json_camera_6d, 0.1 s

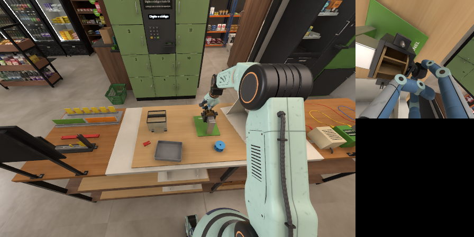R 207 -70 822, -2 46 89, -7 -89 45, 39, tips 0 29 103, 24 11 153, -24 12 153. Base. Head -4 48. Camera 1559, 0 -67 -74
{"arm": {"position": [0.207, -0.070, 0.822], "rotation": [-0.997, 0.058, -0.049, -0.074, -0.888, 0.454], "gripper": 0.039, "thumb": [0.000, 0.029, 0.103], "index": [0.024, 0.011, 0.153], "middle": [-0.024, 0.012, 0.153]}, "base": [0.000, 0.000, 0.000], "head": [-0.067, 0.833]}

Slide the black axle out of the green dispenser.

{"arm": {"position": [0.207, -0.069, 0.821], "rotation": [-0.997, 0.058, -0.049, -0.074, -0.888, 0.454], "gripper": 0.024, "thumb": [0.000, 0.028, 0.103], "index": [0.015, 0.011, 0.151], "middle": [-0.014, 0.011, 0.151]}, "base": [0.000, 0.000, 0.000], "head": [-0.068, 0.833]}
